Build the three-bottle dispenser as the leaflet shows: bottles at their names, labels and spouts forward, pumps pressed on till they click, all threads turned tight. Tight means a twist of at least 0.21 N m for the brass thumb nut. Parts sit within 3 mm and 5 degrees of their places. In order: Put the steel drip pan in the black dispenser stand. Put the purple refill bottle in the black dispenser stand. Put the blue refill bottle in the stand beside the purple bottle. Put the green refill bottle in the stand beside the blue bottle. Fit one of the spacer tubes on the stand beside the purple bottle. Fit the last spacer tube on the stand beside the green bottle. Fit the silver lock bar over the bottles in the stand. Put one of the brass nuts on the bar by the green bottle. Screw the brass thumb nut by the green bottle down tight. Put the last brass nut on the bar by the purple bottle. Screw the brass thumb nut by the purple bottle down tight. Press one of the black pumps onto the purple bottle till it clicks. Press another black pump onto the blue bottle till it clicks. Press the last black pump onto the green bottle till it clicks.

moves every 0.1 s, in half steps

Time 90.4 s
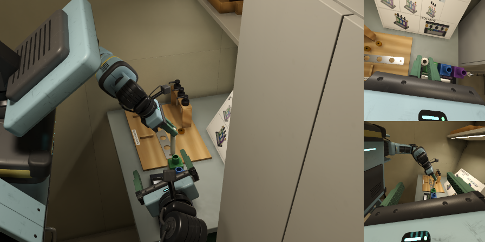C537 R491669429474507596590466527110e468717334 L498719521561578514521501402016e417672574

L500508500
L500520500
L500534500
L500546500e502510499
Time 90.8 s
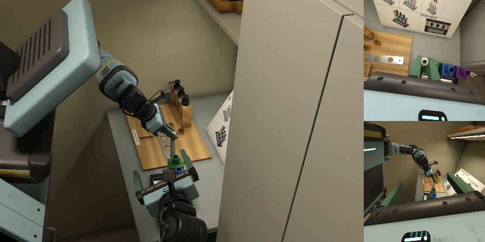C537 R491669429474507596590466527110e468717334 L498724521561578514521501402016e417674574

L500560500
L500566500
L500566500
L500560500
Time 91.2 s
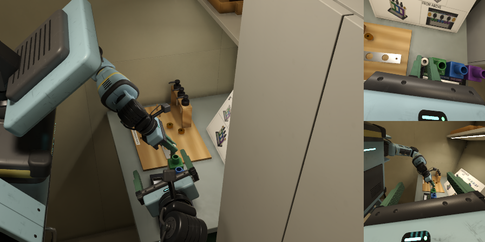C537 R491669429474507596590466527110e468717334 L498739521561578514521501402016e418679573

L500546500
L499534498
L499522498
L500510500
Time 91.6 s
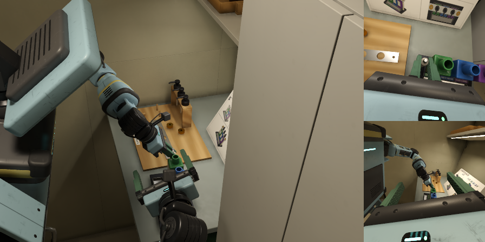C537 R491669429474507596590466527110e468717334 L498745521561578514521501402016e419683572

L500504500
hold
L500500500
hold
L500498500500500500510
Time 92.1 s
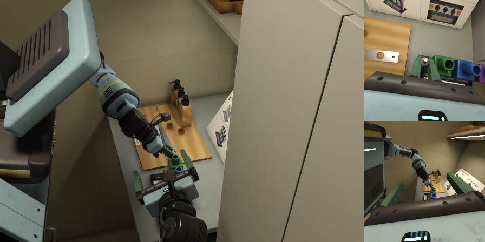C537 R491669429474507596590466527110e468717334 L498745521561578514521501402016e419683572

L500500500500500500505
L500500500
hold
L498498501
